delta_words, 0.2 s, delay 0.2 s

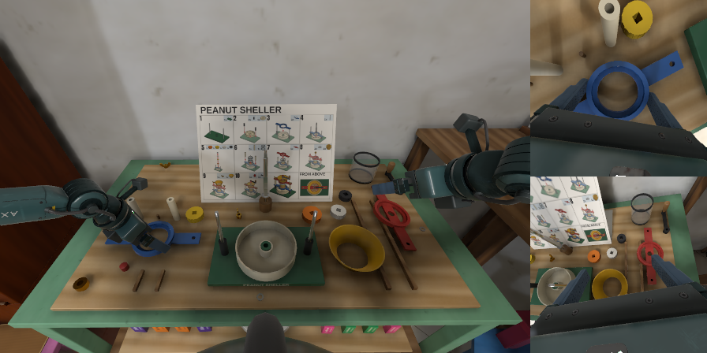R 286 315 346, -13 73 67, 98 0 19, 110. L -295 505 359, 22 94 26, 77 0 -64, 103. Base. Head 0 40. Camera 550, 0 64 77, 100 0 0

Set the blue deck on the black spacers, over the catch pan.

R right 0 L right 46 up 73 away 2 tipaway 0 close 2 B500500500 E500500
